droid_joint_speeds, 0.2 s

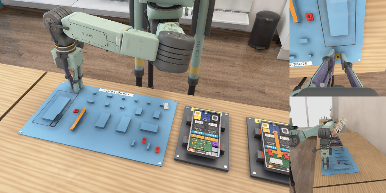R joints -21 106 78 123 70 91 81, 500 -268 884, 0 0 -100, -9 -100 0, 15. Torso joints 587. Camera 1108 159 1433, -73 -20 -66, -26 97 0

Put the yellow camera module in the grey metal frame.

[-0.04, 0.06, -0.14, -0.05, -0.13, 0.09, 0.04, 0.89, 0.000]
